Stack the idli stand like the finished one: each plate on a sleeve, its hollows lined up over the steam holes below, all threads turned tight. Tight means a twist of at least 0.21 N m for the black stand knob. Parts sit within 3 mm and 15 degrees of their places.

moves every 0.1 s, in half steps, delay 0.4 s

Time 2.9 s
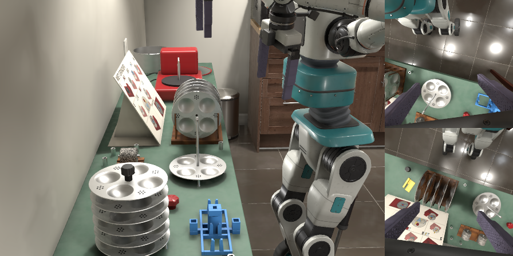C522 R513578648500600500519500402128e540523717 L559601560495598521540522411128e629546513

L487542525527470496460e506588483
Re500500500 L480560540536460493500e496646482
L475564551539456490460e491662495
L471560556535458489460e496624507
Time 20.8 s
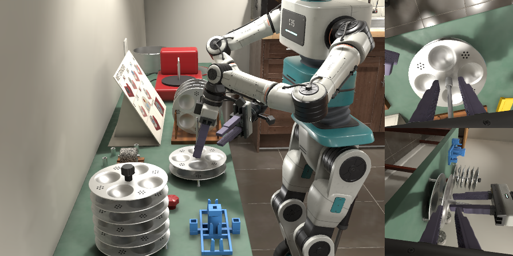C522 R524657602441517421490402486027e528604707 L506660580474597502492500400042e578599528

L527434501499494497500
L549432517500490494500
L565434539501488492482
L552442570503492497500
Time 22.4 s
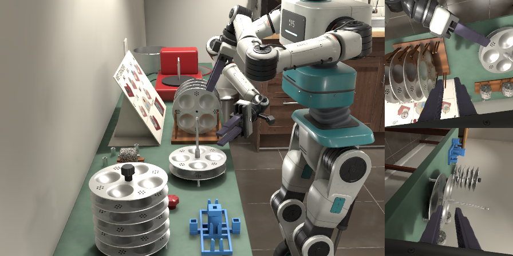C522 R524657602441517421490402486027e528604707 L516622636461592507496506400024e550581556

L483522507e499510508
L492514499e501508498
Le501504498
L500502500500500500500
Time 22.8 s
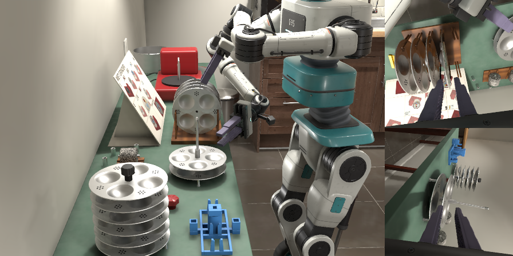C522 R524657602441517421490402486027e528604707 L512622652451587501498500400024e545573576

hold
hold
L494510500
L487522500
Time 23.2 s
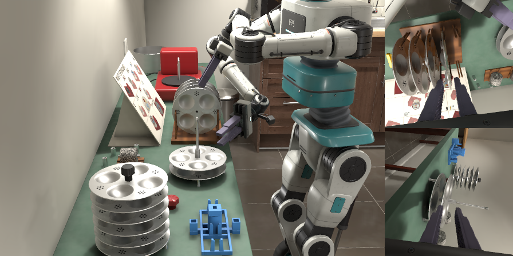C522 R524657602441517421490402486027e528604707 L510625653450586501498500400024e544575577

L481536500
L477542501498502499500
L478534501
L487522502500500500476
L496512501
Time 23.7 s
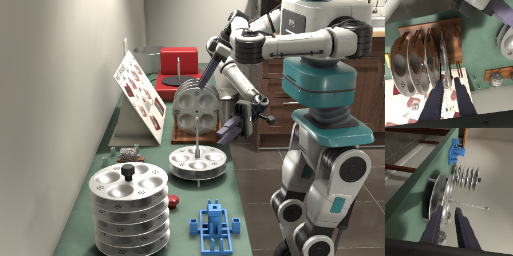C522 R524658602441517421490402486027e528604707 L509627653450586501498500400024e544576577

L498504499500500500500
hold
hold
hold
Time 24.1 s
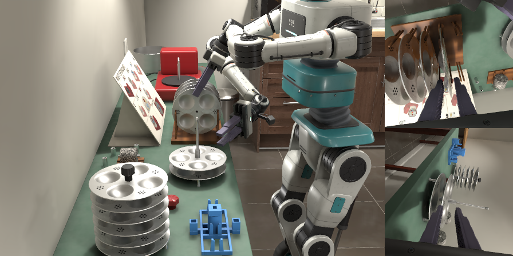C522 R524657602441517421490402486027e528604707 L504634653450587500498499400024e545579578

L500498500
L502488501
L502472501
L500450500
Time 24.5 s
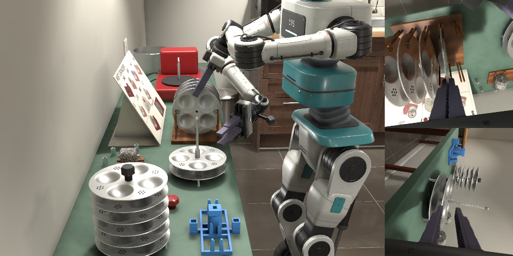C522 R524657602441517421490402486027e528604707 L504635653450587500498499400002e545579578

L499432502
L499412502e500458506
L500402500e500456506
L500416494506498496500
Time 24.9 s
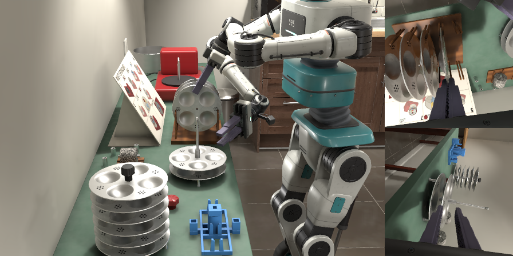C522 R524657602441517421490402486027e528604707 L504631653450587500498499400002e545578578

L498438482511492491500
L496454463523484482500
L498460451534478475500
L498470442539474471500
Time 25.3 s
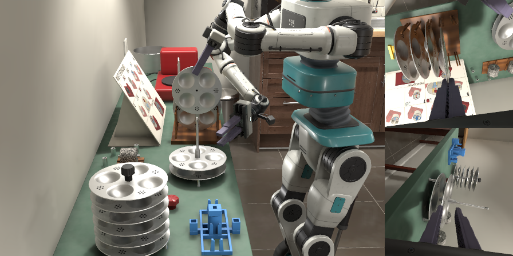C522 R524657602441517421490401486027e528604707 L504612653451587501498499400002e544569579

L501480441542472470500
L502488444542470470500
L503494446542470470500
L505498449542470470500
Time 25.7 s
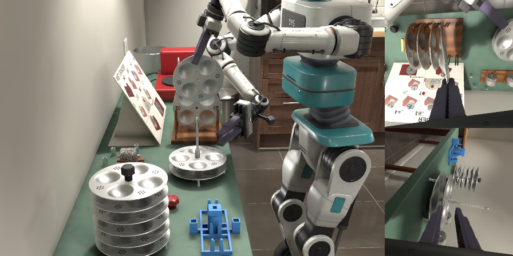C522 R524658602441517421490402486027e528604707 L504602644464592513512519402002e546567570

L506502451540470469500
L506504456540470469500
L508508456542470470500
L508510458542470470500e549562453
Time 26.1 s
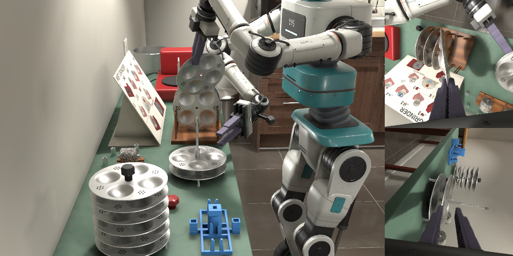C522 R524657602441517421490402486027e528604707 L504600632480591537539542418002e551576554

L510510459540470469500
L510512463540470469500
L512512464540470469500
L512512464541470467500
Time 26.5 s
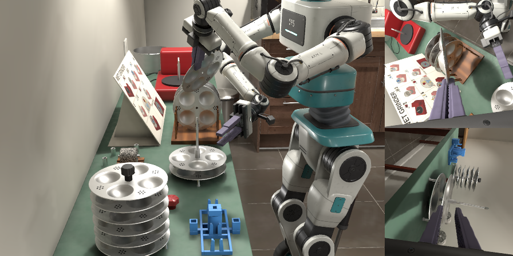C522 R524657602441517421490402486027e528604707 L506601622488579560566551446002e560587541

L511510466541470467500
L511512468539470467500
R500498500 L513512468539472467500
R504492499499496496500 L513510468539472465500
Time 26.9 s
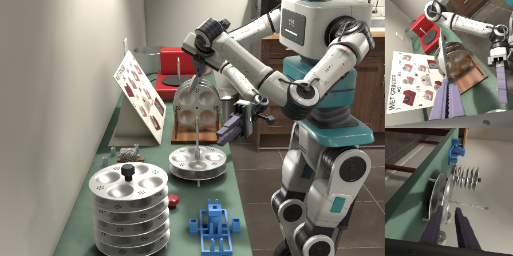C522 R524657602441517421490402486027e528604707 L508604614489560579587545478002e572600532

R511482497501490492500 L513510468539472465500
R517464499501482484500 L514508471539472465500
R520450503503472478500 L513508473539472465500
R514444509506466475500 L511508472539472465500
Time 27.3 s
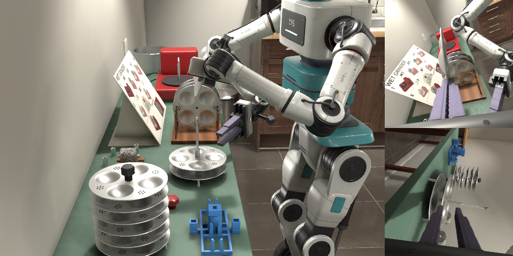C522 R525657602442518421490402486027e528604707 L511606607482538591597522510002e587609526

R506444519510464476497 L511508472537472464500
R497448527513466479500 L513506473537474464500
R491454533516468482500 L513506473539474465500
R485460539522472486500 L511508474540474463500
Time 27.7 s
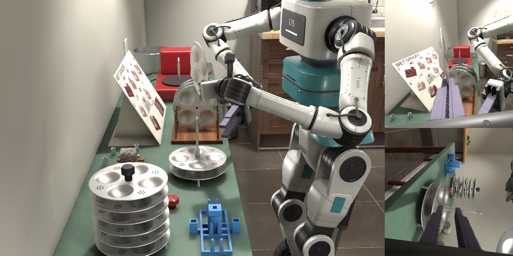C522 R528649602458526413479404481027e525592713 L513608600469517593594489533002e604615523

R481462544526474492500 L510508476538476462500
R476464553529474495500 L510506476537476464500
R471466560533474496500 L510508476539474465500
R468466571539476498500 L510510478540474463500
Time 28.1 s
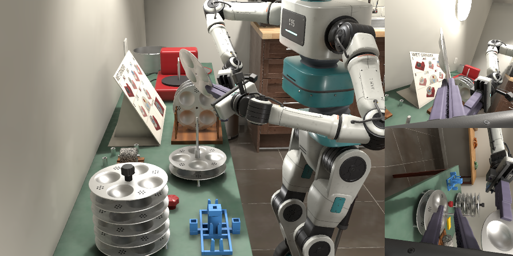C522 R527638608485540410472411465024e525569728 L516610594452501588577454543002e620616522

R466464583542478501500 L510512478540476463500
R464464594547480503500e532432504 L511516480539476465500
R462466601555484506500e526444498 L510520482537476464500
R463468604558488509500e517458493 L510524484537476464500
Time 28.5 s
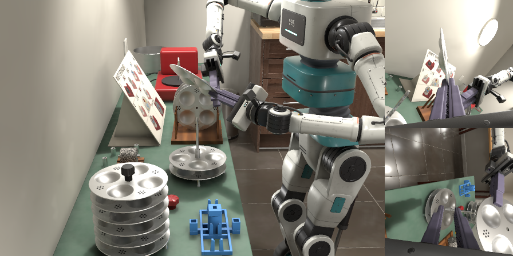C522 R521630621503560420477422441024e532553738 L518612589434493575551423538002e634616523

R464472602559490511500e507470485 L508526488537478466500
R469484591559492511500e500470468 L509528492530482474500
R474496578557494513500e498464451 L506530496521488482500
R482514555549494512500e491474446 L503530497511494491500
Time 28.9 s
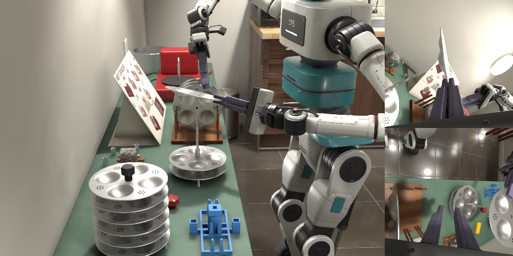C522 R513621641509585447489448415024e539539740 L520616584420495559520404519002e646614524

R491526533537494508500e482494452 L500526500503498497500
R497532516521496505500e483506469 L499516502
R499528504
R502518501
